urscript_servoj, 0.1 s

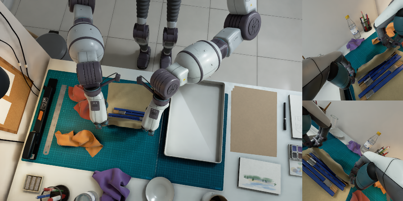R joints 35 17 -21 97 14 -73 15, 737 -147 61, 1 0 -100, 99 14 1, 0, tips 20 55 150, 29 68 154, 6 67 152. L joints 48 24 -46 95 18 -72 38, 736 57 64, 0 1 -100, -99 14 0, 0, tips 19 -55 151, 30 -68 154, 6 -66 153. Torso joints 530. Base. Camera 924 78 1038, -29 -3 -96, -14 99 1
servoj([0.6170, 0.2968, -0.3635, 1.6888, 0.2422, -1.2717, 0.2645]) # right
rq_move(255) # right
set_thumb([0.020, 0.055, 0.150]) # right
set_index([0.029, 0.068, 0.154]) # right
set_middle([0.006, 0.067, 0.152]) # right
servoj([0.8399, 0.4261, -0.8081, 1.6592, 0.3060, -1.2483, 0.6616]) # left
rq_move(255) # left
set_thumb([0.019, -0.055, 0.151]) # left
set_index([0.030, -0.068, 0.154]) # left
set_middle([0.006, -0.066, 0.153]) # left
set_torso([0.530])
set_base([0.000, 0.000, 0.0000])

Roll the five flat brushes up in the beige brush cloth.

servoj([0.6047, 0.3038, -0.3602, 1.7182, 0.2434, -1.2900, 0.2692]) # right
set_thumb([0.023, 0.064, 0.147]) # right
set_index([0.029, 0.061, 0.150]) # right
set_middle([0.006, 0.066, 0.152]) # right
servoj([0.8320, 0.4367, -0.8049, 1.6883, 0.3074, -1.2666, 0.6666]) # left
set_thumb([0.023, -0.065, 0.147]) # left
set_index([0.029, -0.057, 0.150]) # left
set_middle([0.006, -0.064, 0.152]) # left
set_base([0.000, 0.000, -0.0001])
